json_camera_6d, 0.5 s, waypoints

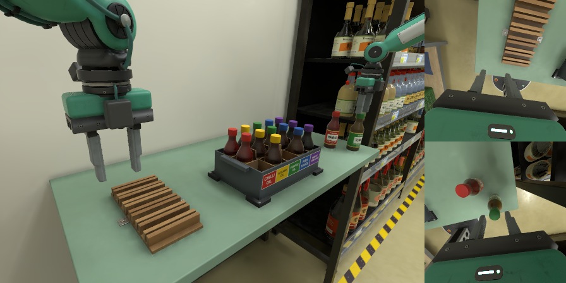R 583 -123 902, -2 94 35, 82 -18 54, 44. L -150 42 372, -1 94 35, 78 -21 59, 44. Base. Camera 353, 2 -94 -35
{"right": {"position": [0.583, -0.123, 0.902], "rotation": [-0.567, -0.295, 0.769, 0.824, -0.180, 0.538], "gripper": 0.044}, "left": {"position": [-0.150, 0.042, 0.372], "rotation": [-0.624, -0.278, 0.730, 0.781, -0.205, 0.590], "gripper": 0.044}, "base": [0.000, 0.000, 0.000]}

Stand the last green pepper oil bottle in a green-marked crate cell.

{"right": {"position": [0.581, -0.101, 0.910], "rotation": [-0.567, -0.295, 0.769, 0.823, -0.181, 0.538], "gripper": 0.044}, "left": {"position": [-0.150, 0.042, 0.373], "rotation": [-0.624, -0.278, 0.730, 0.781, -0.206, 0.590], "gripper": 0.044}, "base": [0.000, 0.000, 0.000]}
